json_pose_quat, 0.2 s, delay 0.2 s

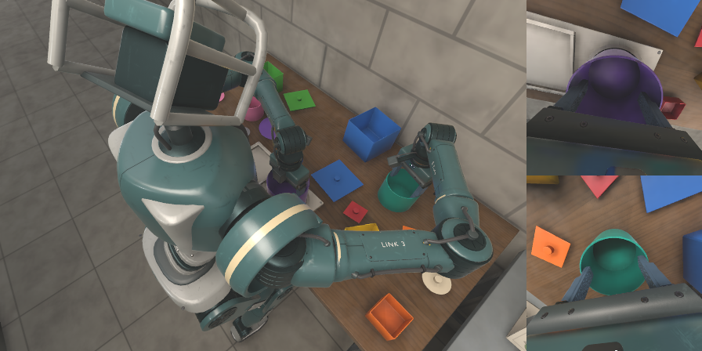R 547 -240 82, 0 -1 -100, 26 97 -1, 81. L 268 -25 89, 1 0 -100, 1 -100 0, 89. Base. Camera -59 -344 811, 34 45 -83, 78 -63 -2
{"right": {"position": [0.547, -0.240, 0.082], "rotation": [0.000, 0.130, 0.991, -0.004], "gripper": 0.081}, "left": {"position": [0.268, -0.025, 0.089], "rotation": [0.001, -1.000, -0.004, -0.005], "gripper": 0.089}, "base": [0.000, 0.000, 0.000]}

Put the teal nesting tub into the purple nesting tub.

{"right": {"position": [0.542, -0.236, 0.116], "gripper": 0.083}, "left": {"position": [0.268, -0.026, 0.089], "gripper": 0.076}}
